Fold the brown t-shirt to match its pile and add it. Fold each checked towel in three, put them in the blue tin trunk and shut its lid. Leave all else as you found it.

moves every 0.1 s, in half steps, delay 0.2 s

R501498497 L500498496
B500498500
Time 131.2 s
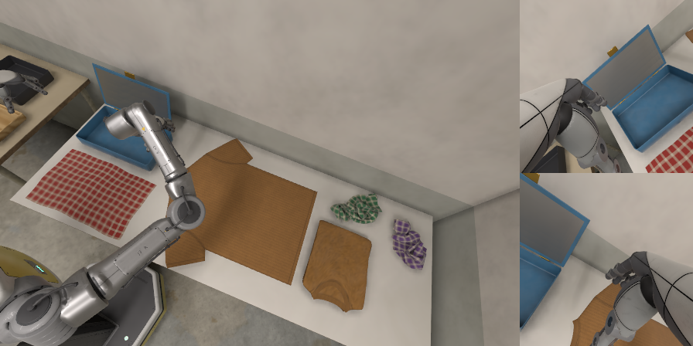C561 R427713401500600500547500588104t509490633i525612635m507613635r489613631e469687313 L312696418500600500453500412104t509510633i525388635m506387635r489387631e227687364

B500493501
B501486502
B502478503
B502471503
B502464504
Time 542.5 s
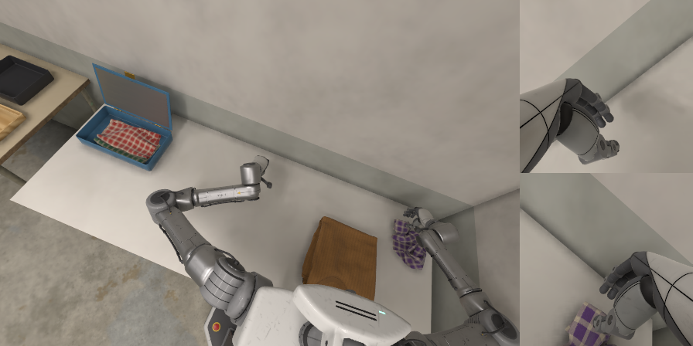C561 R723770345502600505523494597036t514525634i525577635m507577635r489577631e705696233 L536757391503600508460509409029t515472634i525426635m507426635r489426631e443722330

R511498478 B500500509
R508498485500502500500 B500500507
R504498491
R500498496
hold
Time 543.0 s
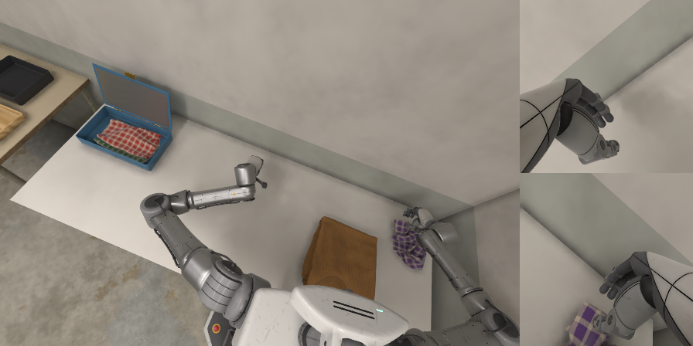C561 R723770345501600505522494597036t514525634i525577635m507577635r489577631e706694234 L530757391503600508464509407029t515472634i525426635m507426635r489426631e439722326

hold
R498504505492492502500
R497510513485482501500
R497510515482478500500
R496510513483480502500
R497510511485482501500
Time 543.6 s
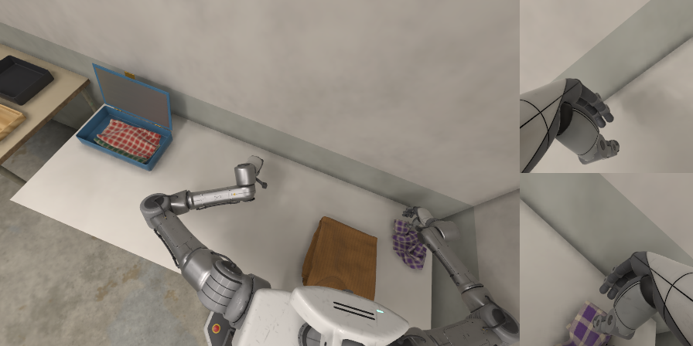C561 R723771346500600500516500599036t514525634i525577635m507577635r489577631e705693238 L530757390503600508464509407029t515472634i525426635m507426635r489426631e439722326

R497512508487484500500
R498512505489488501500
R496514505491490500500
R496514502493492499500
R497514499494494501500
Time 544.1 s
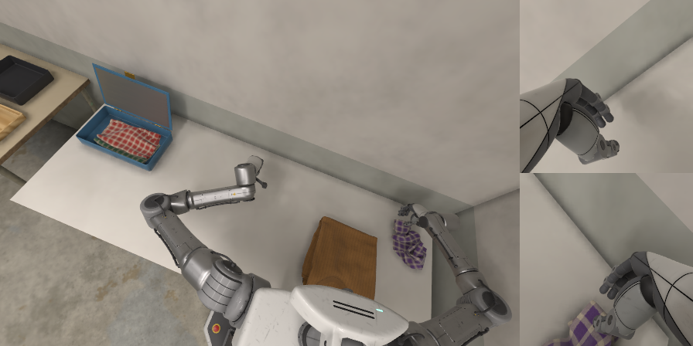C561 R723775349500599488502512599036t514525634i525577635m507577635r489577631e703694249 L530757391503600508463509407029t515472634i525426635m507426635r489426631e439722326

R499514498496496500500
R499516498496496500500
R499518498496496500500
R497516499497498499500
R496516497497498499500
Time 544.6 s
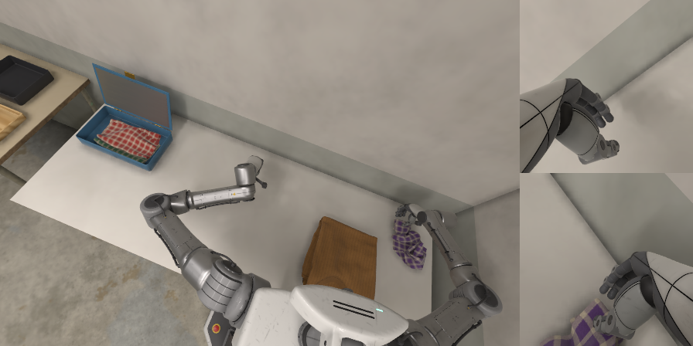C561 R723779349501598482495518598036t514525634i525577635m507577635r489577631e700696254 L530757391503600508463509407029t515472634i525426635m507426635r489426631e439722326

R498516496
R498510496
hold
hold
hold
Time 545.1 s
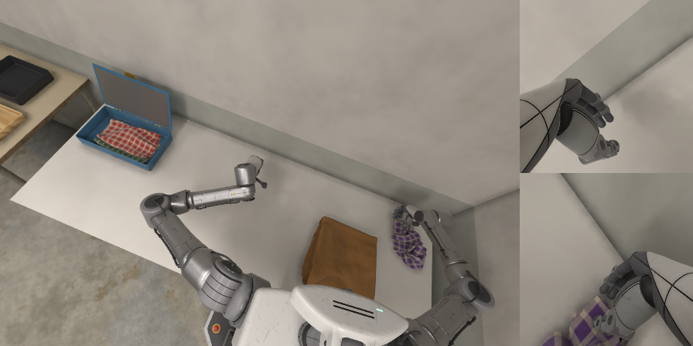C561 R722784349501598479493521598036t514525634i525577635m507577635r489577631e699699256 L530757391503600508463509407029t515472634i525426635m507426635r489426631e439722326

hold
hold
R498496501
hold
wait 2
R497498495t500502500i500499500m500498500r500498500
